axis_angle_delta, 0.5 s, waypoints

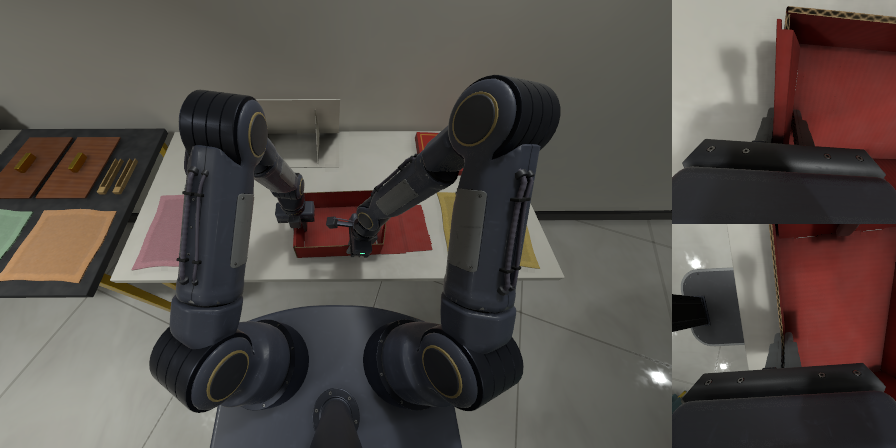R 369 -44 57, 3 21 -98, 100 4 4, 2. L 459 118 25, 0 -2 -100, 3 -100 2, 23. Base. Head 0 60. Camera 40 0 776, 50 0 -87, 0 -100 0

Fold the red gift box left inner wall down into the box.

right position: -0.1 -0.1 0.0; rotation: -0.57 0.48 -0.66 0.4; gripper: 0.3
left position: 0.0 0.4 0.0; rotation: 0.97 -0.21 -0.13 0.7; gripper: 0.9
base: 0.0 0.0 0.0
head: 0.0 -0.1
